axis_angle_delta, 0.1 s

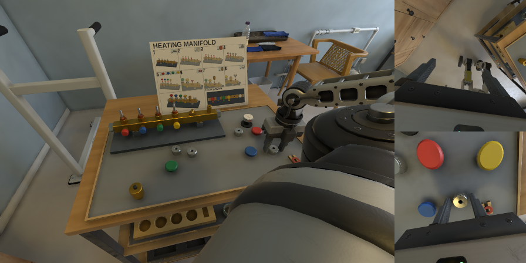R 169 -522 828, 0 0 -100, -67 -74 0, 44. L 364 275 1073, 0 0 -100, 0 -100 0, 110. Base. Head -47 43. Camera 97 -60 1270, 50 -53 -69, -73 -69 0

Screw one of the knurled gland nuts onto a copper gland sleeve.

right position: 0.0 0.0 -0.4
left position: 0.0 0.0 0.0
